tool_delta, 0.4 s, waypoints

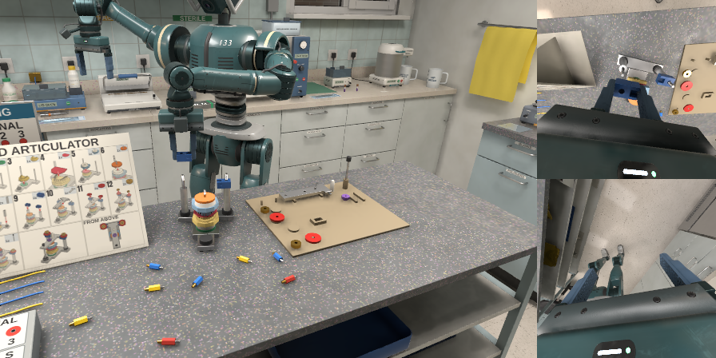R -578 259 1350, 0 100 0, -92 0 40, 110. L -214 395 975, 1 100 0, 99 -1 15, 38. Base. Camera 600, 1 43 90, 100 -3 0

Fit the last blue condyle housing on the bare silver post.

R500500500 L500498530501500500490 B500500500
